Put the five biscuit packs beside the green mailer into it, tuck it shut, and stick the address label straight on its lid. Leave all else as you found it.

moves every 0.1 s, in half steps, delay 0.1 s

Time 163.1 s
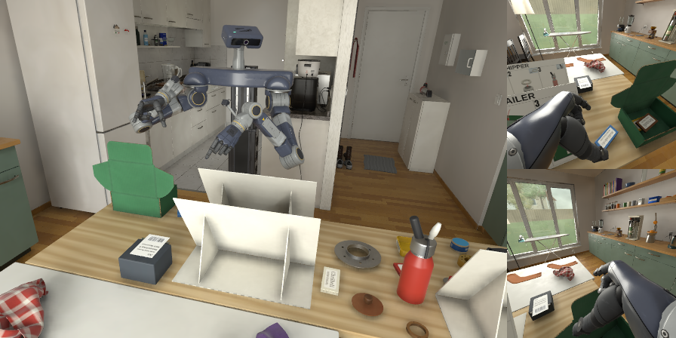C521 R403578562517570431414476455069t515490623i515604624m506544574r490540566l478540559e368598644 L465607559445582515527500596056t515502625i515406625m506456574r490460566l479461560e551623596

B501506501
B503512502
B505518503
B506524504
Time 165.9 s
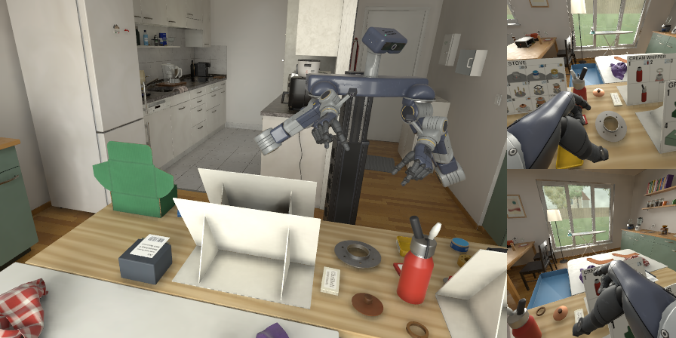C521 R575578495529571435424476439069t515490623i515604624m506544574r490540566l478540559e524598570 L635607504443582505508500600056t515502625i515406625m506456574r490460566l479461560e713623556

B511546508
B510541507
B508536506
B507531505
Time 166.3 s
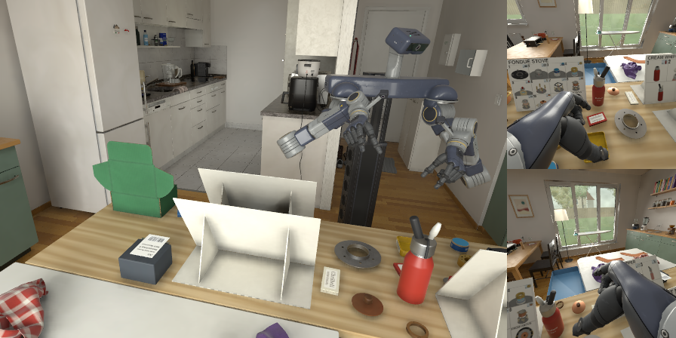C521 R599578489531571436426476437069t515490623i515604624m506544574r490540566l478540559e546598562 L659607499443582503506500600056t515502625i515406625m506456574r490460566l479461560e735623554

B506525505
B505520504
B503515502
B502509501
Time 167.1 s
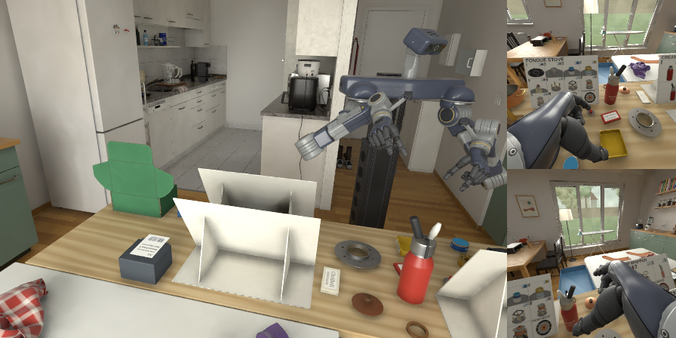C521 R615578485532570437427476436069t515490623i515604624m506544574r490540566l478540559e561598557 L675607497443582502504500600056t515502625i515406625m506456574r490460566l479461560e750623552

hold
hold
hold
hold
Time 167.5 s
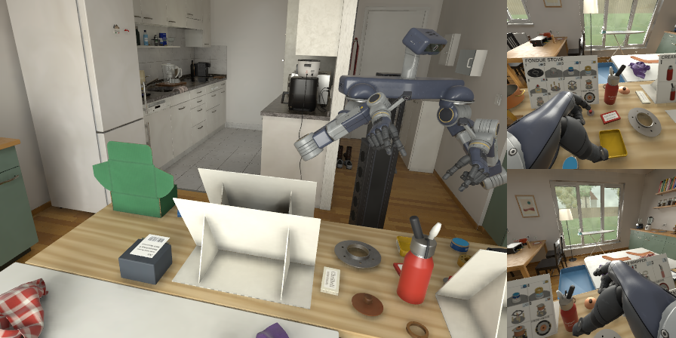C521 R615578485532570437427476436069t515490623i515604624m506544574r490540566l478540559e561598557 L675607496443582502504500600056t515502625i515406625m506456574r490460566l479461560e750623552

hold
hold
hold
hold
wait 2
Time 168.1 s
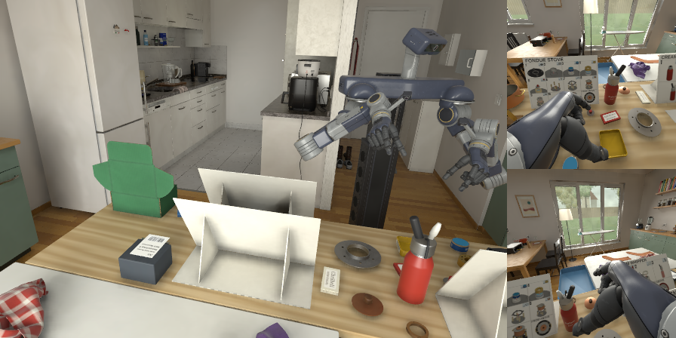C521 R615578485532570437427476436069t515490623i515604624m506544574r490540566l478540559e561598557 L675607497443582502504500600056t515502625i515406625m506456574r490460566l479461560e750623552

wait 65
R492518495501508498500t500508501i500492501
R478540486501516496500
R467558478501524496500t499507501i500493501
R460570474502530494500t499505500i500496500e511540519
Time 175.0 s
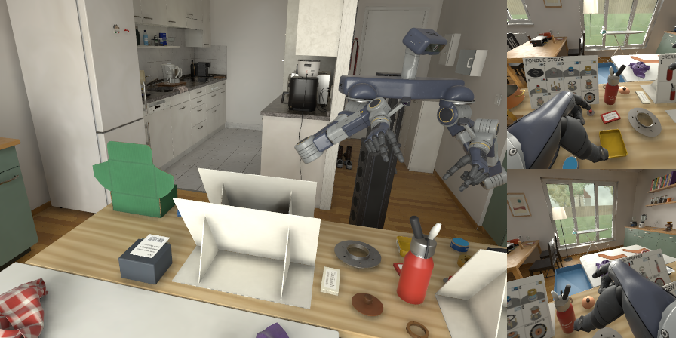C521 R611584482528570435421478442058t515497624i515596625m506544574r490540566l478540559e562601559 L675607497443582502504500600056t515502625i515406625m506456574r490460566l479461560e750623552

R459576471500532493500t500502500e513538520
R458578470500532493500t500508501i500492501m500500498r500500499l501500499e518538516
R456576472502532494500t500502500i500498500m500499500r500500501l501500500e520536510
R456576472502532494500t500508500i500493500m500500499r500500499l500500499e521532504
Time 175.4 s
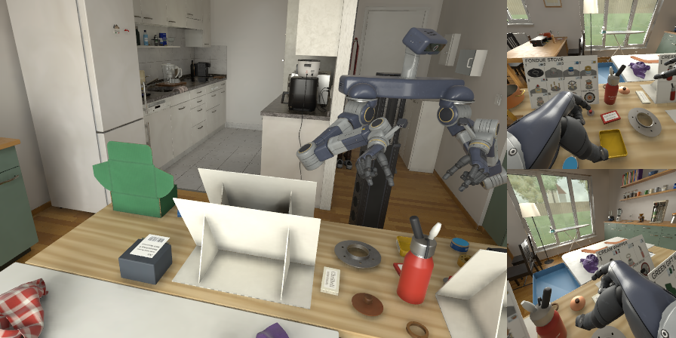C521 R601602475515570430409483463049t515503625i515589626m506544573r490540565l479540559e565610563 L675607497443582502504500600056t515502625i515406625m506456574r490460566l479461560e750623552

R458576470501532491500t500499500i500501500m500500501r500500501l500500501e523528501
R458576470501532491500t500497499i500504499e524524496
R459576471502530494500e525520490
R458576470502532494500e526518486
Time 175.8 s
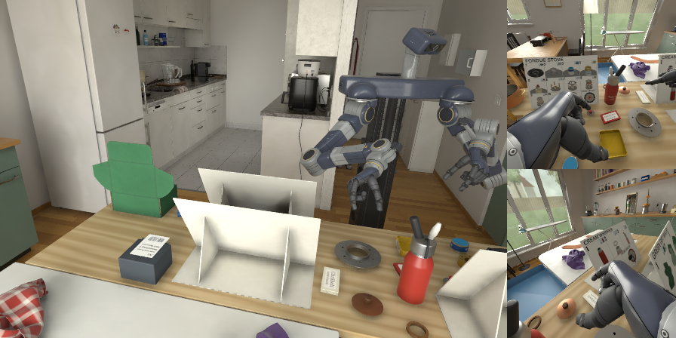C521 R591619468502570429402489486049t515503625i515590625m506544574r490540566l479539559e570616564 L675607496443582502504500600056t515502625i515406625m506456574r490460566l479461560e750623552

R458576470500532493500t500499500i500501500e526512479
R458576470500532493500
R456574469502532494500
R459574468502532494500
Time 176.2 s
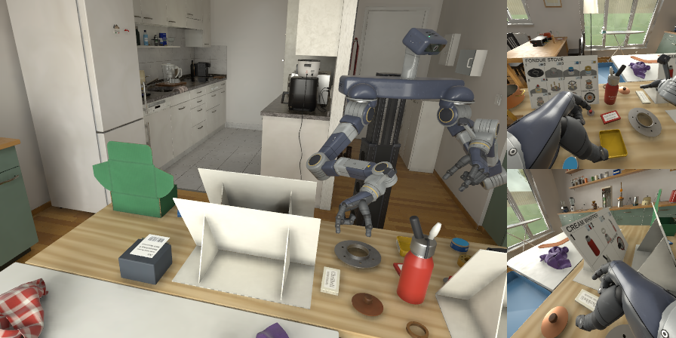C521 R580637460489571430401494510052t515501624i515592625m506544574r490540566l479540560e576620560 L675607497443582502504500600056t515502625i515406625m506456574r490460566l479461560e750623552

R460574469501530491500e529492459
R461568472500528493500e528486456
R468550479501522496500e525486461
R482532488501516496500
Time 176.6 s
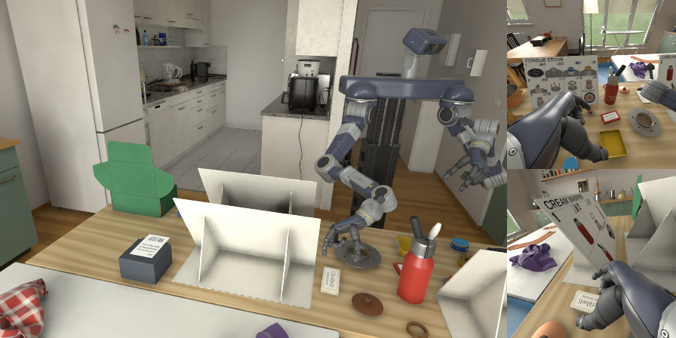C521 R571653453477572435405499532052t515501624i515592625m506544574r490540566l479540560e582619552 L675607496443582502504500600056t515502625i515406625m506456574r490460566l479461560e750623552

R492514495
hold
R501498503
hold
hold
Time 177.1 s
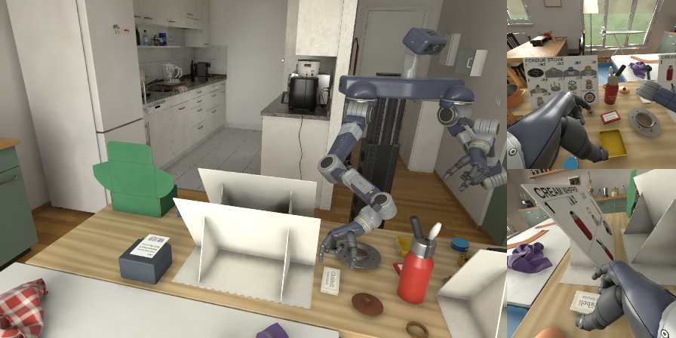C521 R569656452475573436407501537052t515501624i515592625m506544574r490540566l479540560e585617549 L675607497443582502504500600056t515502625i515406625m506456574r490460566l479461560e750623552

hold
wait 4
R500524500502498501500
R498550499502496501500
R498556499500496500500
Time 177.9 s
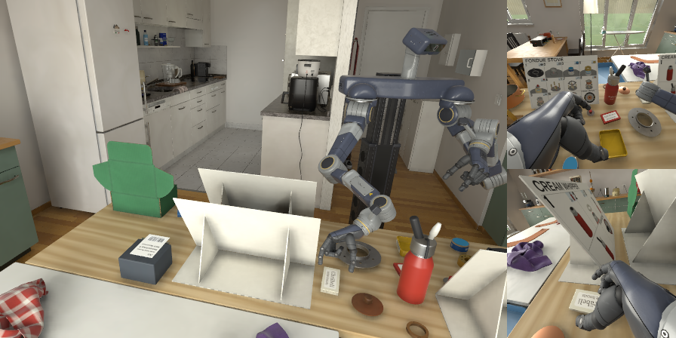C521 R569660451476573437407500536052t515501624i515592625m506544574r490540566l479540560e585618549 L675607497443582502504500600056t515502625i515406625m506456574r490460566l479461560e750623552

R499550502500496500500
R501542503
R501532503
R501516503
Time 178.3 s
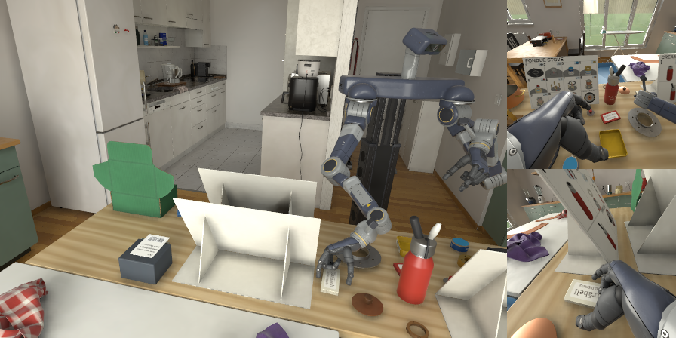C521 R568671451477573436406500534052t515501624i515592625m506544574r490540566l479540560e588620549 L675607497443582502504500600056t515502625i515406625m506456574r490460566l479461560e750623552

hold
hold
R501510503498500499500t500505500i500495500
Ri500494500
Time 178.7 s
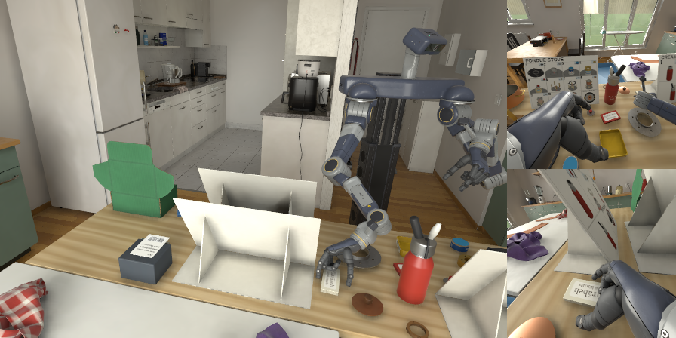C521 R568671451477574437406499533051t515501624i515592625m506544574r490540566l479540560e589620548 L675607497443582502504500600056t515502625i515406625m506456574r490460566l479461560e750623552

Rt500505500i500494500
Rt500505500i500494500
Rt500505500i500494500
Rt500504500i500499500
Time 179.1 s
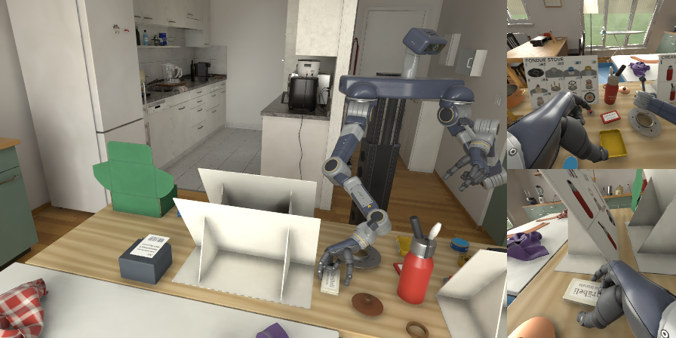C521 R568671451477574437406499533041t515508624i515585625m506544574r490540566l479540560e589620548 L675607497443582502504500600056t515502625i515406625m506456574r490460566l479461560e750623552

R501508503t500504500
Rt500504500
hold
Rt500503500
Rt500503500
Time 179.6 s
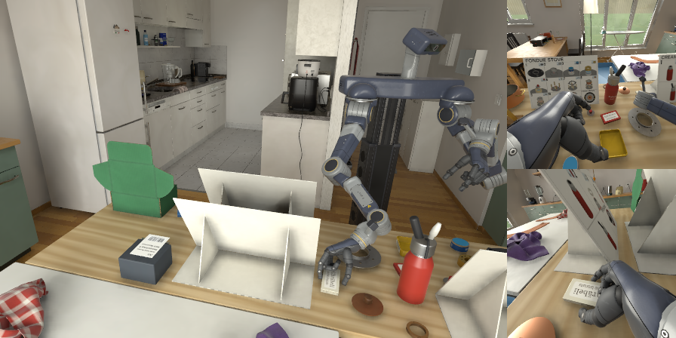C521 R568671451477574437406499533035t515515624i515586625m506544574r490540566l479540560e589620548 L675607497443582502504500600056t515502625i515406625m506456574r490460566l479461560e750623552

Rt500503500
Rt500503500
Rt500503500
Rt500503500
Rt500503500
Rt500503500
Rt500503500
hold
Ri501495500
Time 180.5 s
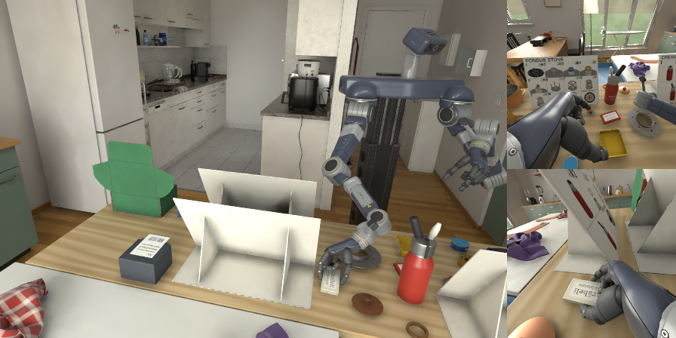C521 R568671451477574437406499533029t515521624i515585625m506544574r490540566l479540560e589620548 L675607497443582502504500600056t515502625i515406625m506456574r490460566l479461560e750623552

Rt501508499i501488500m500500498r500500498l500500498
Rt501514497i501482499m500500497r500500497
Rt501516496i501482498m500500497r500500497l501500497
Rt501518496i501482498m500500497r500500497
Rm500500497r500500497l501501498
Rm500500497r500500497l500500498
Rm500500497l500500498
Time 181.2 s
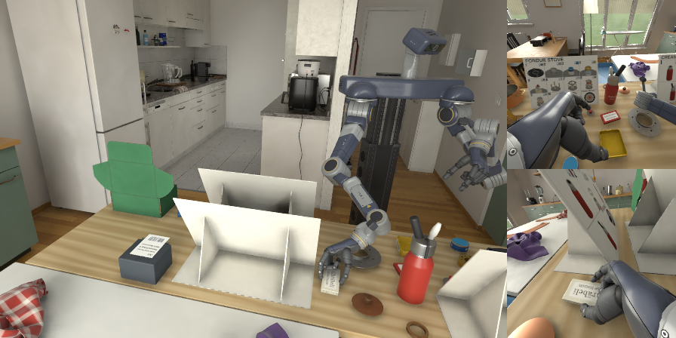C521 R568671451477573436406499533027t515521624i515582625m506544568r490540562l479540556e589620549 L675607497443582502504500600056t515502625i515406625m506456574r490460566l479461560e750623552

Rm500500497r500500497l500500498
hold
Rm500500497r500501497l500501498
hold
hold
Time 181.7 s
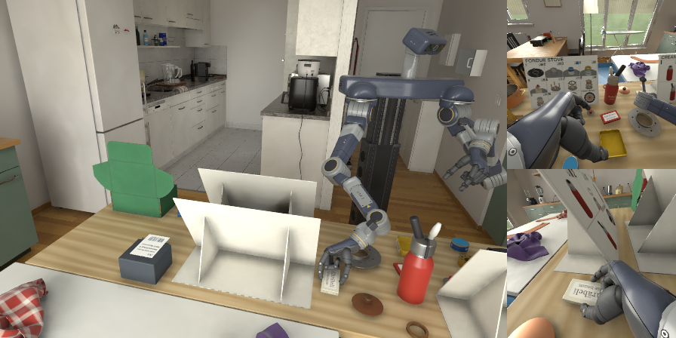C521 R568671451477573436406499533027t515521624i515582625m506544564r490541559l478541553e589620549 L675607497443582502504500600056t515502625i515406625m506456574r490460566l479461560e750623552

R503488502m500501499r500501498l500501498 L490518489
R503466502e487492498 L482538476
R501442503e480488501 L474554464
R501428510r500502499e480490506 L468566458
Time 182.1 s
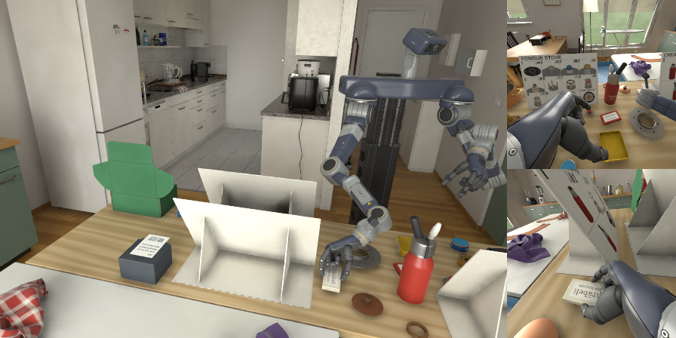C521 R569667451477573436406500533027t515521624i515582625m506545563r490542556l478542551e587620549 L672613492443582502504500600056t515502625i515406625m506456574r490460566l479461560e749624553

R507426529e476498518 L466572456
R513432549 L467572455
R517450569 L467572452
R518466579 L467574452
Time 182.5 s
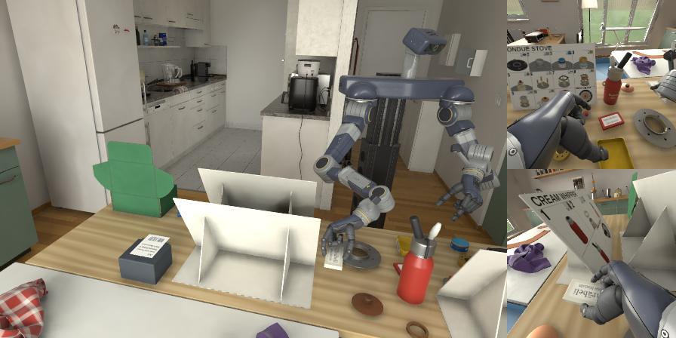C521 R570652459477573436406500533027t515521624i515582625m506545563r490543556l478542551e582620554 L665629482443582503504500600056t515502625i515406625m506456574r490460566l479461560e745627554

R519472584e487526556 L467574452
R513468578 L466572454
R494454546 L466570454
R478446512 L469566456
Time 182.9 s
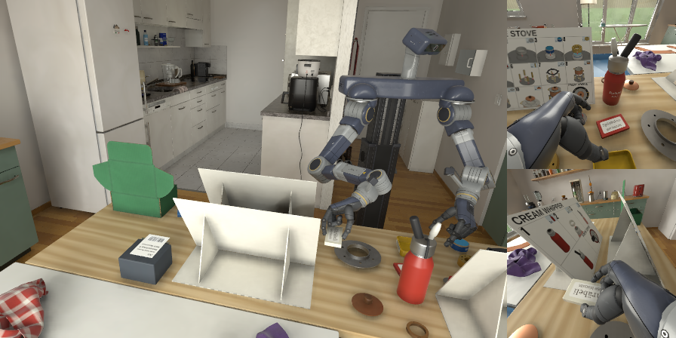C521 R573645476477573436406500533027t515521624i515582625m506545563r490543556l478542551e579626567 L657646471443582503505499600056t515502625i515406625m506456574r490460566l479461560e739627552

R475456491 L478550464e480486480
R480472487 L485532476
R491484492 L495514490
L500502500
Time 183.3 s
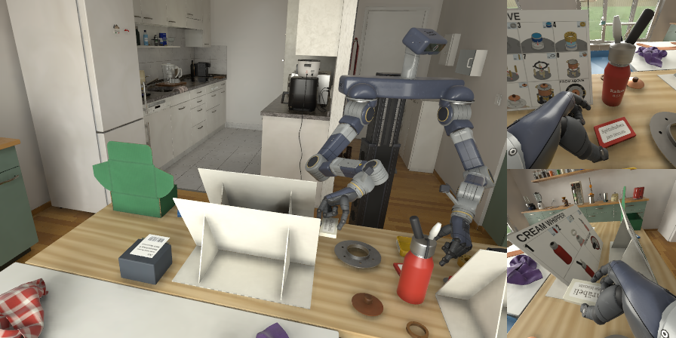C521 R568636474477573436406500533027t515521624i515582625m506545563r490543556l478542551e576623565 L652656464443582503504499600056t515502625i515406625m506456574r490460566l479461560e735625548

hold
hold
hold
hold
hold
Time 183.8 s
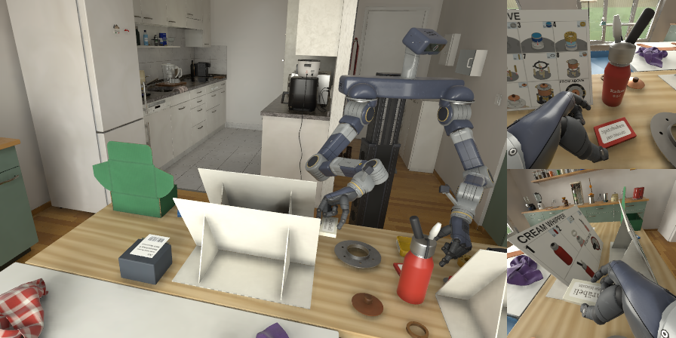C521 R568636473477573436406500533027t515521624i515582625m506545563r490543556l478542551e576623565 L652656464443582502504500600056t515502625i515406625m506456574r490460566l479461560e734625548

R502500501
hold
R503498502
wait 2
L483514503t500496500i501505500
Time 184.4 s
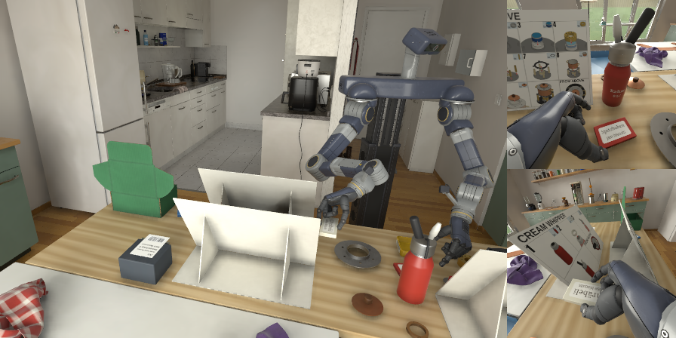C521 R568636473477573436406500533027t515521624i515582625m506545563r490543556l478542551e576623565 L652656464443582502504500600056t515502625i515406625m506456574r490460566l479461560e734625548

L464530508
L453542510t500496500i500505500
L453546510t500496500i500505500
L463540509i500505500
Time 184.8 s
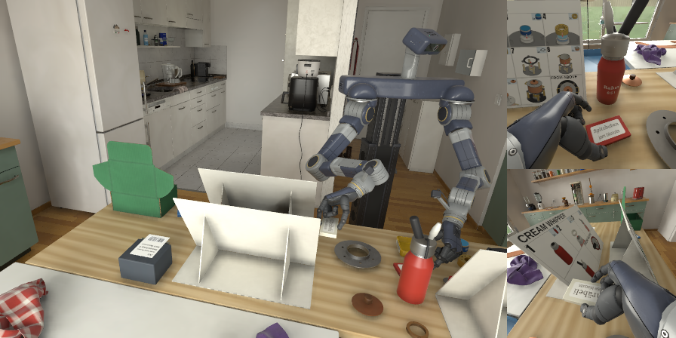C521 R568636473477573436406500533027t515521624i515582625m506545563r490543556l478542551e576623565 L645662464443582502504500600049t515498625i515411625m506456574r490460566l479461560e730625548

L477534506t500496500i500505500
L488530504t500496500i500505500
L493524503i500505500
L496512502t500497500i500505500
